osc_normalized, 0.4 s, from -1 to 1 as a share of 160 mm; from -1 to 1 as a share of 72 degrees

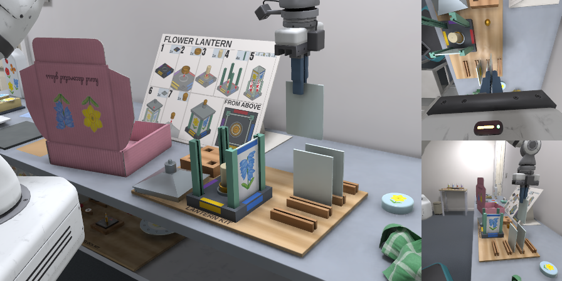R 503 -445 231, 0 -1 -100, 87 -50 1, 3. Base. Camera -460 -426 488, 92 16 -35, 15 -99 -6

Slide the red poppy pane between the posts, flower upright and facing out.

[-0.107, 0.512, 0.269, 0.003, -0.001, -0.007, 1.00, 0.000, 0.000, 0.000]
